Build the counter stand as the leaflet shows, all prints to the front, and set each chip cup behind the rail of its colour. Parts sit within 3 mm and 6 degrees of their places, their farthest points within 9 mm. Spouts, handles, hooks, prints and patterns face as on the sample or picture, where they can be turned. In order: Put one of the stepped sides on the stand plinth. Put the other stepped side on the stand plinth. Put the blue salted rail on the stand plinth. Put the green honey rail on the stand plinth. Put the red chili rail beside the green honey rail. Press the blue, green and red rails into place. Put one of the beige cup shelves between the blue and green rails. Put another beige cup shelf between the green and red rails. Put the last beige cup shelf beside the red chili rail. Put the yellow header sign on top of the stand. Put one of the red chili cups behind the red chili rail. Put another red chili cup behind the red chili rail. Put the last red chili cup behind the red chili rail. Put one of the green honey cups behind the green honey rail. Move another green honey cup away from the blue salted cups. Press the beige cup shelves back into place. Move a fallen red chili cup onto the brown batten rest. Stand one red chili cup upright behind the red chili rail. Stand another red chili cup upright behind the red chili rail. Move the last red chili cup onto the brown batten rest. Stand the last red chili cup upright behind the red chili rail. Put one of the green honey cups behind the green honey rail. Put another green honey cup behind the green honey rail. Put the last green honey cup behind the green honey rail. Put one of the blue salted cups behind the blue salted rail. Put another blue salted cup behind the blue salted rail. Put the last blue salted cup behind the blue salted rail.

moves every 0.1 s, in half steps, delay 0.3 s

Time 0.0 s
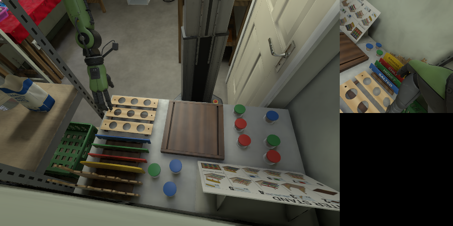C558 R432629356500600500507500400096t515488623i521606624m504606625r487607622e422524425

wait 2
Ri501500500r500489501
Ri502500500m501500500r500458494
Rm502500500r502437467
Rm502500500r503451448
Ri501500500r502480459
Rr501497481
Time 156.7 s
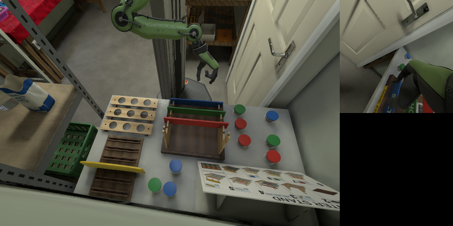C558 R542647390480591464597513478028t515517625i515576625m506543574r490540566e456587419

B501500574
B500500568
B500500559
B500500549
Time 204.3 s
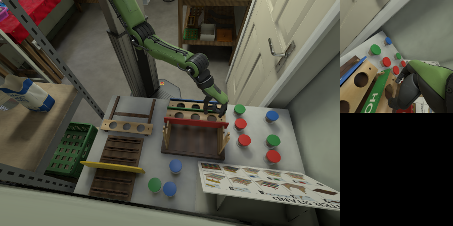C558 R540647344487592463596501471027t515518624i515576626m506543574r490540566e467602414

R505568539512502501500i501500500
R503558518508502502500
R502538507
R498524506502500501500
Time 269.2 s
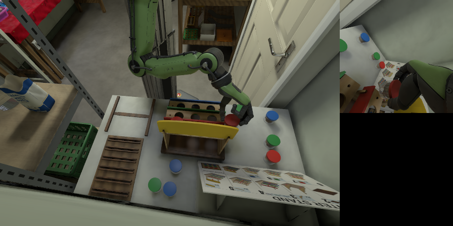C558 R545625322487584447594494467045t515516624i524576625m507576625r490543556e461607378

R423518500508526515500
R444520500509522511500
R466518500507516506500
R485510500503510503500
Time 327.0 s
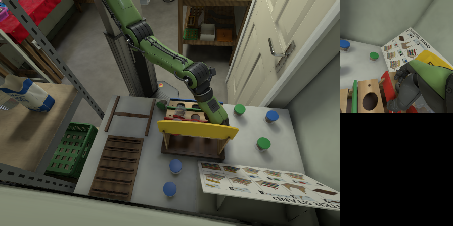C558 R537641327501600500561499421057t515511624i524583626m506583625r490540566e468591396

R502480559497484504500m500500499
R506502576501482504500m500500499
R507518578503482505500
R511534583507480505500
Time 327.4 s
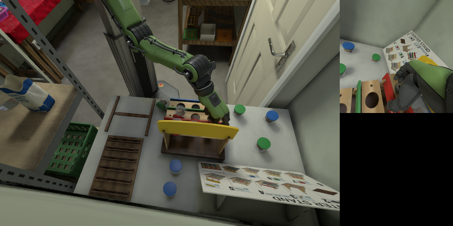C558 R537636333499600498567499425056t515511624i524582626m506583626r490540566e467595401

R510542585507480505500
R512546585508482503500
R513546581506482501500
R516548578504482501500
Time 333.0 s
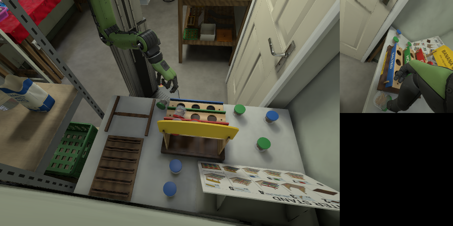C558 R487646383477596487588515454056t515511624i523582626m506583626r490540566e422615443

R472478536501468518500
R471476538501468518500
R469476538503470517500
R472480536504472515500
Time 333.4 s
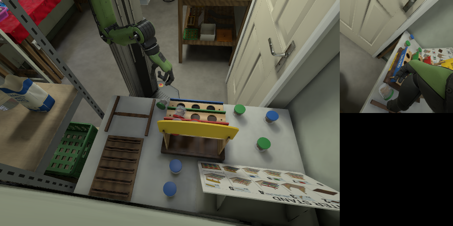C558 R481641390468593480593527474056t515511624i523582626m506583626r490540566e422615446

R475482530504474513500
R482488523504482511500
R488492514503488507500
R495496507501494504500
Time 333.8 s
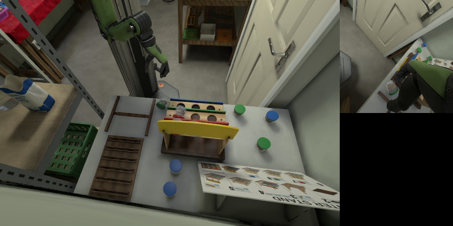C558 R475636397463589475593537495056t515511624i523582626m506583626r490540566e422614450

hold
R500500500
hold
hold
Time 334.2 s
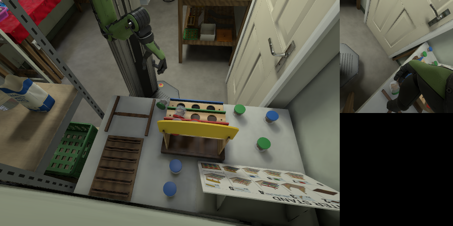C558 R473635399461588474592540501056t515511624i523582626m506583626r490540566e423614451

B500500498
B500500492
B500500484
B500500474
B500500465
B500500456
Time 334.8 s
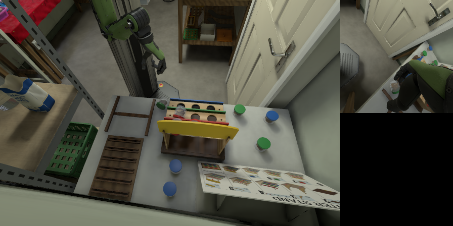C558 R471635399461588475591540499056t515511624i523582626m506583626r490540566e422614451

B500500449
B500500443
B500500436
R498500500 B500500430
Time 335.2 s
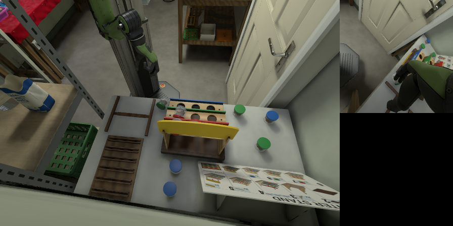C558 R461635396458588479591540488056t515511624i523582626m506583626r490540566e418614455

B500500425
B500500422
B500500418
B500500415
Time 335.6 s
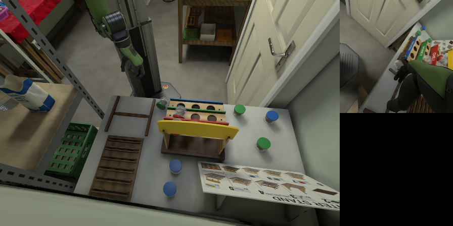C558 R443635395455588488586540470056t515511624i523582626m506583626r490540566e412614461

B500500414
B500500414
B500500414
B500500415
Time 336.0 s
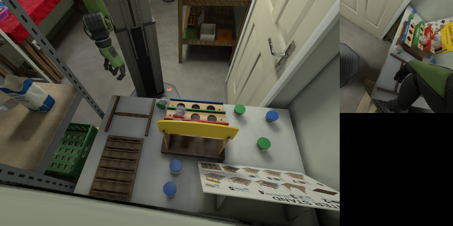C558 R421635398453588499577540450056t515511624i523582626m506583626r490540566e407614470

B500500418
B500500421
B500500426
B500500432
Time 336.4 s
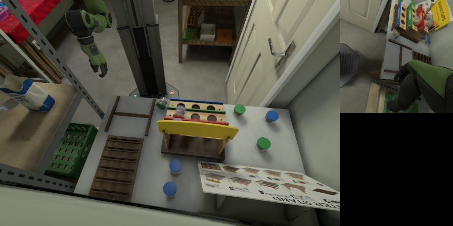C558 R400635407454588511562540433056t515511624i523582626m506583626r490540566e404614479

B500500438
B500500444
B500500451
B500500459
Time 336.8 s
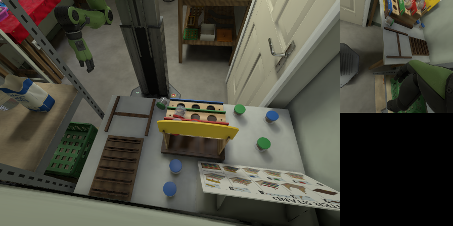C558 R386635418457588520547540422056t515511624i523582626m506583626r490540566e404614488

R501500498 B500500468
B500500476
B500500485
B499500494
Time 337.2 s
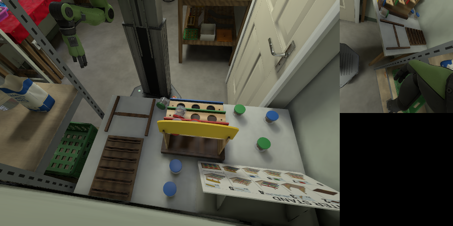C558 R378635426460588525537540416056t515511624i523582626m506583626r490540566e405614493

B491500499
B476500501
R502498504 B459500501
B449500501
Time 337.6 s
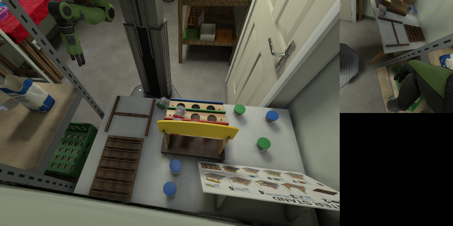C558 R376635428461588526535540416056t515511624i523582626m506583626r490540566e405614495

B447500501
B453500501
B466500501
B483500501
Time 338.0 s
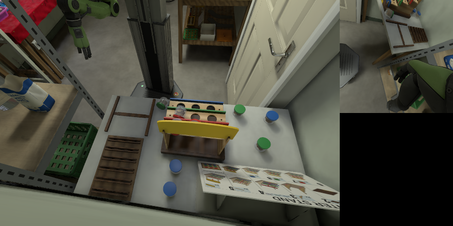C558 R383635447461588526535540415056t515511624i523582626m506583626r490540566e412614513

B496500503
B501500508
B501500515
B500500523
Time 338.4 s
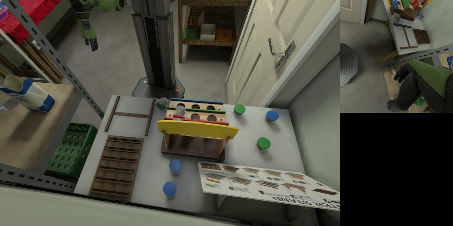C558 R387635455461588525536540416056t515511624i523582626m506583626r490540566e415614522

R502498504500500500500 B500500530
B500500536
B500500542
B500500549
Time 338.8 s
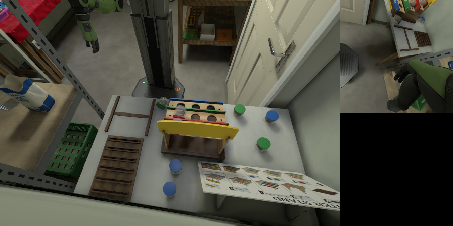C558 R390635451459588523541540418056t515511624i523582626m506583626r490540566e414614519

R501500498 B500500555
B500500561
B500500565
B500500570
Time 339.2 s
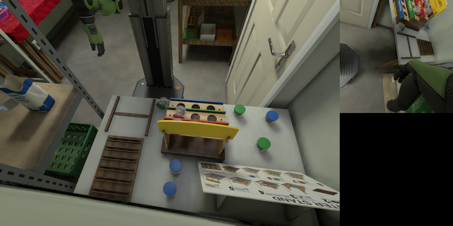C558 R399635442457588518551540424056t515511624i523582626m506583626r490540566e414614513

B500500574
B500500578
B500500580
B500500583
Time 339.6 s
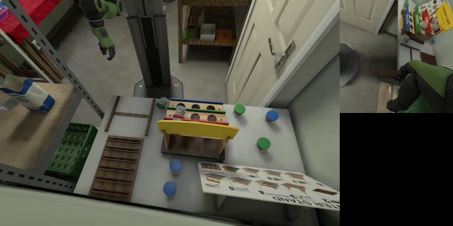C558 R415635432454588509566540436056t515511624i523582626m506583626r490540566e415614505

B500500586
B500500587
B500500589
B500500589
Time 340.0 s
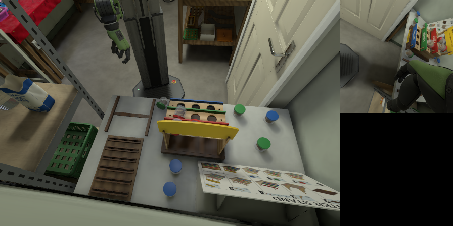C558 R435635425453588498579540453056t515511624i523582626m506583626r490540566e418614495

B500500589
B500500587
B500500587
B500500585
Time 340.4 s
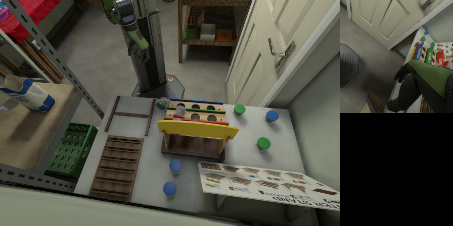C558 R458635422455588486588540475056t515511624i523582626m506583626r490540566e424614486

B500500583
B500500579
B500500575
B500500571
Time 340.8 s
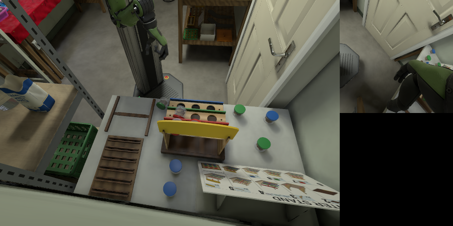C558 R480635426460588475591540497056t515511624i523582626m506583626r490540566e432614479

B500500566
B500500562
B500500556
B500500551
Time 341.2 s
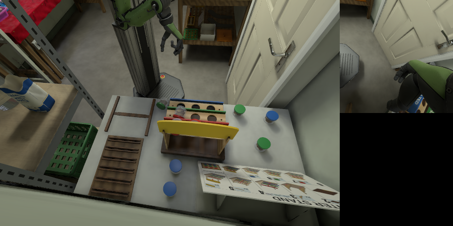C558 R498635433466588468590540517056t515511624i523582626m506583626r490540566e439614475

B500500544
B500500538
B500500531
B500500524
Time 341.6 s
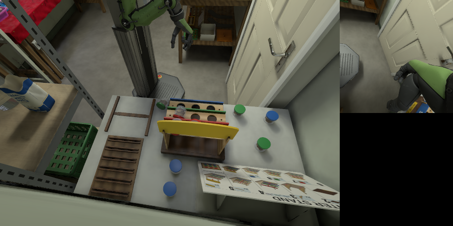C558 R510635440472588463586540530056t515511624i523582626m506583626r490540566e445614473

B500500517
R498500499 B500500510
hold
hold
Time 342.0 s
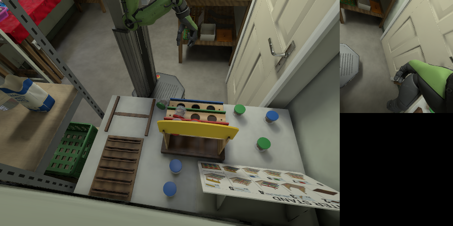C558 R515635444475588461584540536056t515511624i523582626m506583626r490540566e448614472

hold
R501500487497502501500
R502500471493506500500
R503500444487510499500
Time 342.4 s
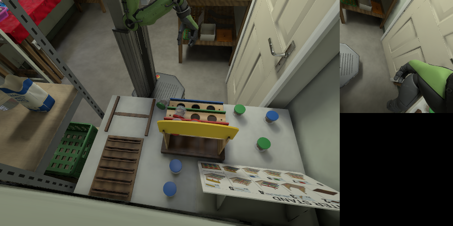C558 R515635444475588460584540537056t515511624i523582626m506583626r490540566e448614472

R502498423481514497500
R504498405476516496500
R505498396476516496500
R506496392476518496500
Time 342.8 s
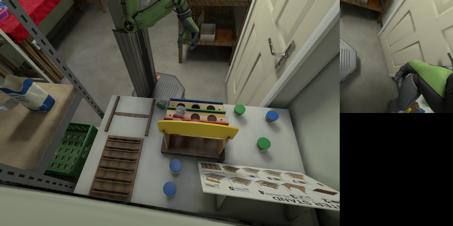C558 R516635434472585454586543527056t515511624i523582626m506583626r490540566e447614462

R507494393476516496500
R507494393477516495500
R506496392478516493500
R506494392478516493500
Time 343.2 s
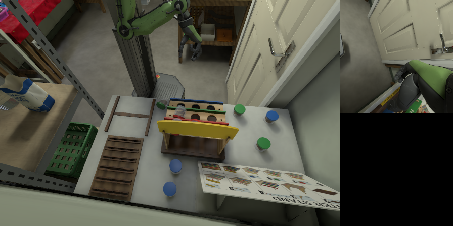C558 R517634412468577444589544509056t515511624i523582626m506583626r490540566e445610443

R506492392481516493500
R508492391482516491500
R508494391482514491500
R508492391483514489500
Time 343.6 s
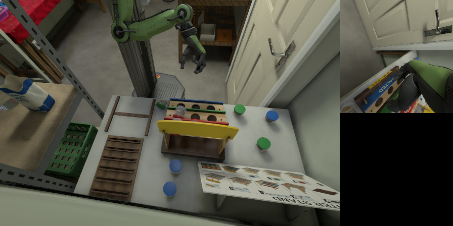C558 R518633389464569438591540492056t515511624i523582626m506583626r490540566e444604427

R508492391486516489500
R510492392488516485500
R509496394489514484500
R508496391490514482500
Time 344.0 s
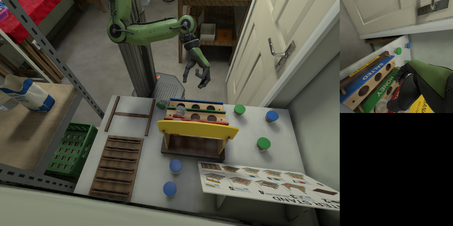C558 R520631366462565434592531477056t515511624i523582626m506583626r490540566e446597416

R506498392493516481500
R503504400496516481500
R500508412498516482500
R498510437498512484500
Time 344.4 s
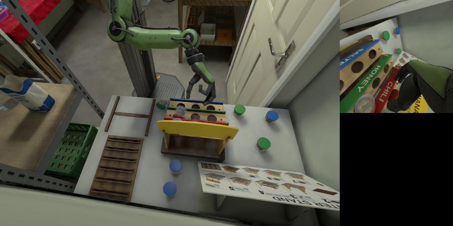C558 R522631343462565435592518465056t515511624i523582626m506583626r490540566e450591409

R495510463499508490500
R497506486
hold
hold
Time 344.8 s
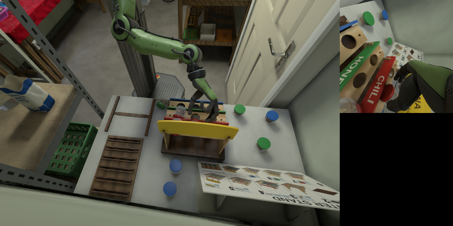C558 R522633329463569438589508456056t515511624i523582626m506583626r490540566e455589406

hold
hold
R495506497500500496500
R491512492500502493500
R487518487500502493500
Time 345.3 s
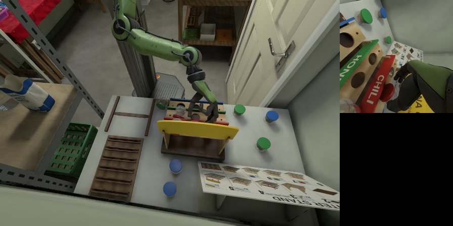C558 R522633329463569438589508456056t515511624i523582626m506583626r490540566e455589406

R486522484
R488520482499500497500
R493516486
R495508492
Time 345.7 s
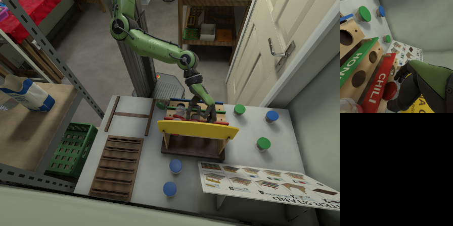C558 R519636326465570438589504455056t515511624i523582626m506583626r490540566e453589406

hold
hold
hold
Rt500505500i501496500m500495500
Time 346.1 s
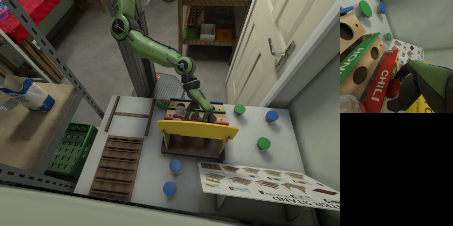C558 R518639324466571438589503455056t515511624i523582626m506583626r490540566e454589406

hold
Rt500505500i500495500m500495500
Rt500504500i500494500m500495500
Rt500499500i500498500m500499500
Rt500504499i500497499m500498499
Rt501509499i499496499m500496499r500500498
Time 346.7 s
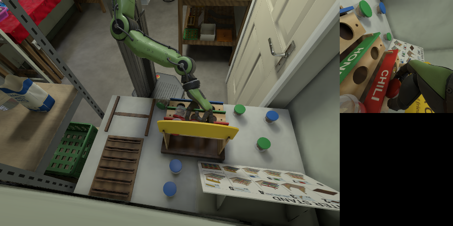C558 R518639324466571438589503455048t515515625i524578626m506578626r490540566e454589406

Rt501513499i499494499m500495499r500500497
R501496503m500495499r500500497
R502490504t501512498i500493499m500494499r500500497
R502484504r500500497
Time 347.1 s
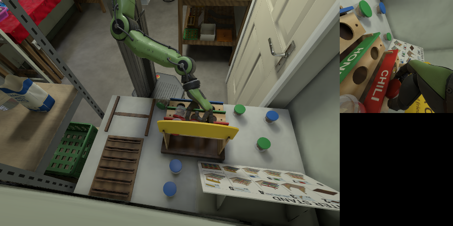C558 R518639324466571438589503455046t515516624i524577626m506577625r490540565e454589406

R504478505497502501500r500500497
R503478507i499493499r500501497
R504480505
R501486503r500501498
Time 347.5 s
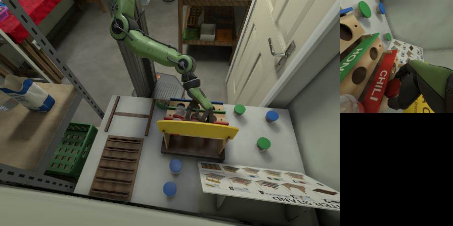C558 R518636325466570437589503455045t515516624i524576626m506577625r490540561e453588405

hold
Rr500501498
hold
hold
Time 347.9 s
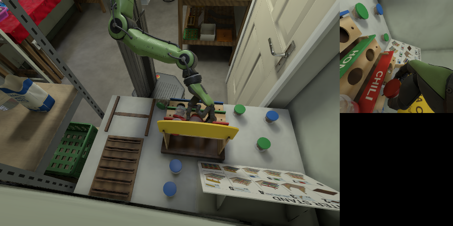C558 R519633326465570437589503454045t515516624i524576625m506577625r490541558e452587405

hold
R497492505499498502500
R491484513495496504500
R479474525493492507500
R467468536491488511500
R452468545489486514500
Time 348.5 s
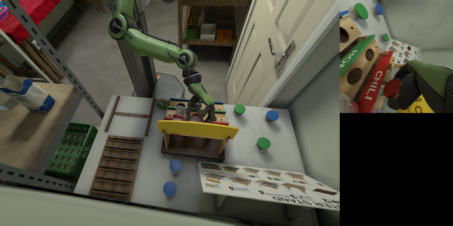C558 R518632326465569436589503455045t515516624i524576625m506577625r490542556e450587404

R440474549491486518500
R431490548494488520500
R429504544499490521500
R425520539501492520500
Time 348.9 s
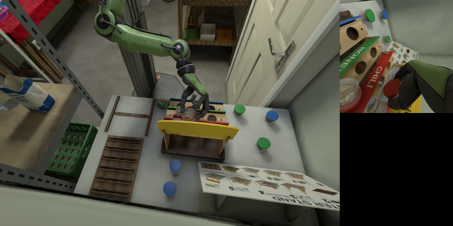C558 R511625334466561429592508462045t515516624i524576625m506577625r490542556e435577401

R422532536503494521500
R418546531509494520500
R419554526512492518500
R420562520516492515500
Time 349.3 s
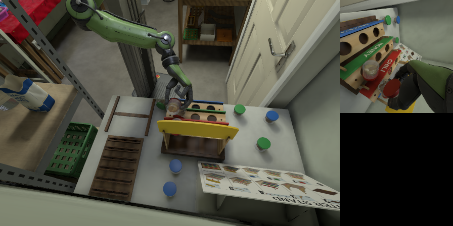C558 R495626342463555425593521469045t515516624i524576625m506577625r490542556e425560395

R423566517520492510500
R426568512525494506500
R431564508525494502500
R437558505524494499500
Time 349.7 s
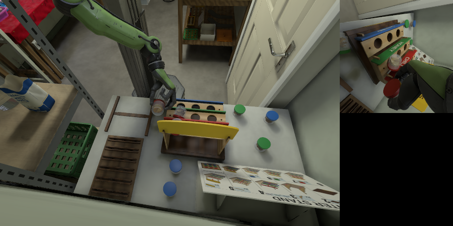C558 R479637347461557428591534477045t515516624i524576625m506577625r490542556e423549393

R443550504524494496500
R451544502523494494500
R454538501522494492500
R456536502521494490500
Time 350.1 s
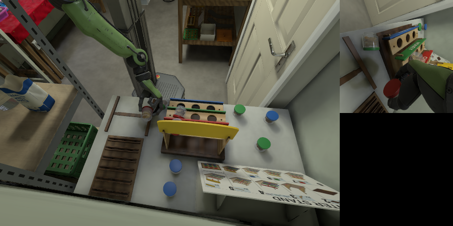C558 R466651348463569437592538488045t515516624i524576625m506577625r490542556e420548393

R459532504519494489500
R462528504519494486500
R465524503515496484500
R466522504515496481500
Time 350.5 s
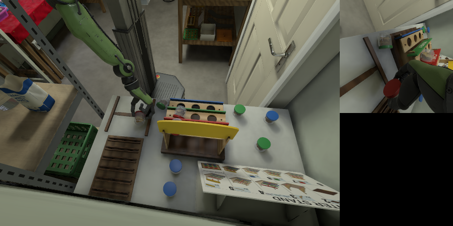C558 R456660349471580447594533498045t515516624i524576625m506577625r490542556e416551397

R471520505513496480500
R475516503510496480500
R479512503507498481500
R486508503505498484500
